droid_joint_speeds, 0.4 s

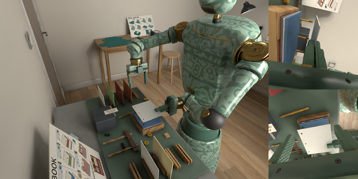R joints 73 35 -62 112 122 -125 23, 448 -121 204, 0 16 -99, -100 0 0, 86. L joints 56 12 -119 107 15 -147 76, 406 29 101, 100 0 -4, 4 0 100, 1. Torso joints 308. Base. Camera 799 627 699, -33 -77 -54, -91 41 -2

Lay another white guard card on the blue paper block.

[-0.02, 0.11, 0.12, -0.56, -0.04, -0.19, -0.58, 0.76, -0.07, 0.02, 0.04, -0.05, -0.17, 0.14, -0.11, 1.00, -0.001, 0.000, 0.000, 0.000]
